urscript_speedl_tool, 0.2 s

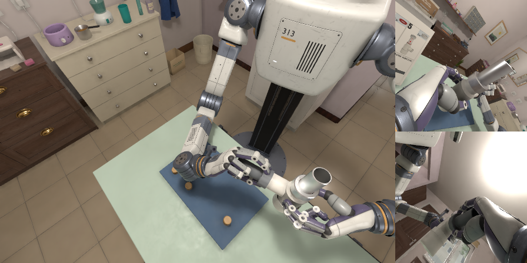R 137 453 172, 83 1 -56, 20 -94 28, 41, tips 16 18 124, 24 74 125, 7 74 125, -10 43 56, -22 42 51. L 207 451 121, -70 18 69, 68 -12 73, 44, tips 9 -16 124, 24 -74 125, 5 -76 126, -10 -42 56, -22 -41 51. Base. Camera 1529, -3 83 56, 100 4 0

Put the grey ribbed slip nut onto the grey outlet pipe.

speedl(in_tool([0.002, 0.000, 0.004, -0.02, 0.05, 1.13]), a=5) # right
rq_move(186) # right
set_thumb([0.000, 0.000, 0.000]) # right
set_index([0.000, 0.000, 0.000]) # right
set_middle([0.000, 0.000, 0.000]) # right
set_ring([0.000, 0.000, 0.000]) # right
set_little([0.000, 0.000, 0.000]) # right
speedl(in_tool([0.000, 0.000, 0.000, 0.00, 0.00, 0.00]), a=5) # left
rq_move(178) # left
set_thumb([0.000, 0.000, 0.000]) # left
set_index([0.000, 0.000, 0.000]) # left
set_middle([0.000, 0.000, 0.000]) # left
set_ring([0.000, 0.000, 0.000]) # left
set_little([0.000, 0.000, 0.000]) # left
set_base([0.000, 0.000, 0.00])
